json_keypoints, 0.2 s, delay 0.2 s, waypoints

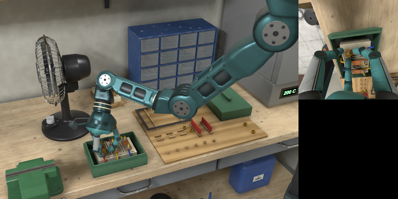R 517 191 74, 0 -1 -100, 33 -95 1, 29, tips 0 -22 152, 20 11 153, -20 12 152. Base. Camera -112 836 833, 48 -70 -53, -82 -57 2
{"arm": {"points": [516.6, 192.0, 193.9, 508.6, 214.3, 73.7, 524.5, 168.4, 74.0], "thumb": [0.0, -22.2, 152.3], "index": [19.5, 11.3, 152.7], "middle": [-19.9, 11.5, 152.3]}, "base": [0.0, 0.0, 0.000]}

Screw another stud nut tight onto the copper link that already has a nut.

{"arm": {"points": [516.5, 191.0, 194.5, 507.0, 211.7, 74.6, 526.6, 171.3, 74.4], "thumb": [0.0, -20.2, 152.3], "index": [16.5, 9.3, 152.6], "middle": [-17.9, 10.5, 152.3]}, "base": [0.3, 0.0, 0.000]}
